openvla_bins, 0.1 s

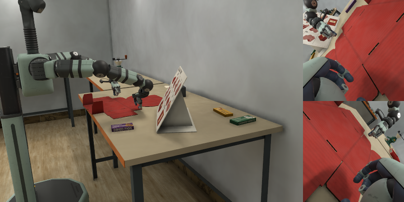R -87 38 1712, -4 92 40, -45 -37 81, 20, tips 14 17 90, 14 61 91, 5 37 63, -9 34 56. L -263 -37 2038, 13 99 10, -44 -4 90, 19, tips 14 -17 90, 14 -61 91, 5 -36 63, -8 -34 56. Base. Camera 470, -5 -97 -25

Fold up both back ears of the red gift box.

128 129 129 128 128 128 61 128 128 128 128 128 128 128 128 128 128 128 128 128 129 129 128 128 128 60 128 128 128 128 128 128 128 128 128 128 128 128 128 128 128
